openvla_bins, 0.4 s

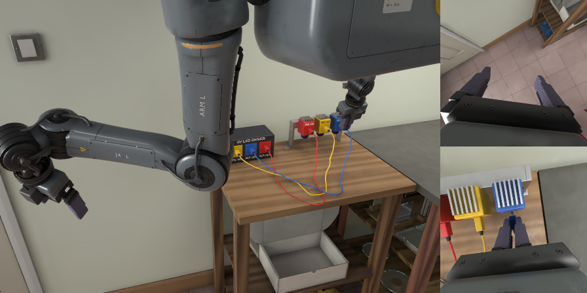R 491 -83 1357, 1 63 77, 96 -23 17, 12. L -357 130 783, 4 62 78, 91 30 -28, 94. Base. Camera 663, -2 -89 -45

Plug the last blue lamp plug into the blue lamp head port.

123 119 139 134 126 130 1 128 128 128 128 128 128 255 128 128 128
